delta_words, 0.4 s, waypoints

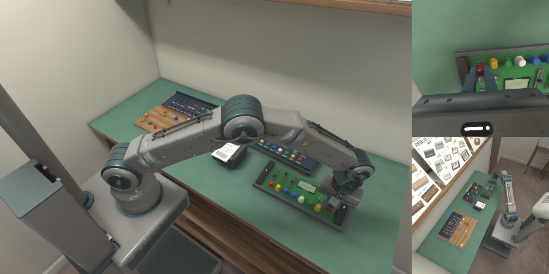R 376 743 407, 0 100 0, -80 0 60, 15. Base. Camera 820, -4 69 72, 100 6 0

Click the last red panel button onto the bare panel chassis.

R left 1 down 22 tipaway 0 close 15 B500500500
